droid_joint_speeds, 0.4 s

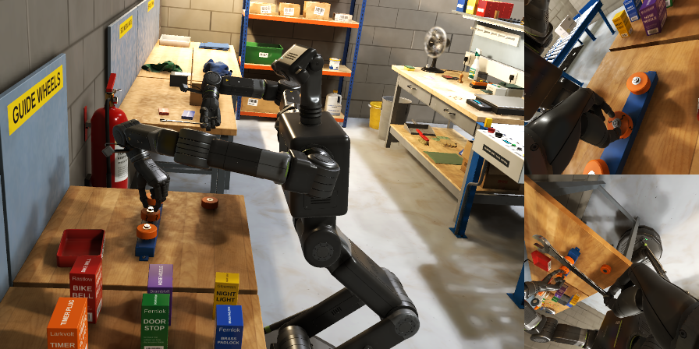R joints 56 100 -44 105 -30 86 -82, 337 -332 225, -1 100 0, 0 0 -100, 0, tips 16 39 123, 17 50 125, 6 45 63, -10 43 56, -22 42 51. L joints 107 2 -108 58 120 -115 -161, 489 56 81, 0 -1 -100, 81 -59 1, 12, tips 15 -28 124, 15 -65 125, 6 -44 74, -10 -41 66, -21 -39 60. Torso joints 214. Base. Camera 372 1543 782, -12 -92 -36, -99 10 10

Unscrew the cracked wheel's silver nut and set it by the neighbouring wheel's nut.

[0.00, 0.00, 0.00, 0.00, 0.00, 0.00, 0.00, 1.00, 0.000, 0.000, 0.000, 0.000, 0.000, 0.000, 0.000, 0.000, 0.000, 0.000, 0.000, 0.000, 0.000, 0.000, 0.000, -0.01, -0.01, 0.00, -0.03, 0.00, 0.00, 0.00, 0.96, 0.001, -0.017, 0.001, 0.001, 0.014, 0.001, 0.000, 0.000, 0.000, 0.000, 0.000, 0.000, 0.000, 0.000, 0.000, 0.000, 0.000, 0.000, 0.000]
